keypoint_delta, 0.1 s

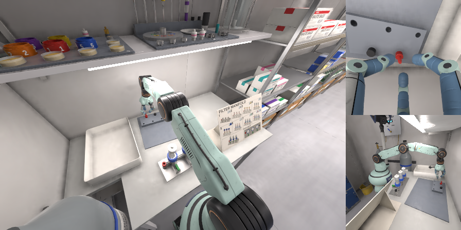R -203 591 662, -15 99 3, -99 -14 -8, 33, tips 0 -24 146, 21 13 146, -21 12 146. Base. Camera 724, 0 69 72, 100 0 0

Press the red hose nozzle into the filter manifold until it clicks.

R483513508514496533509504507t500500500i500500500m501500500 B500500500
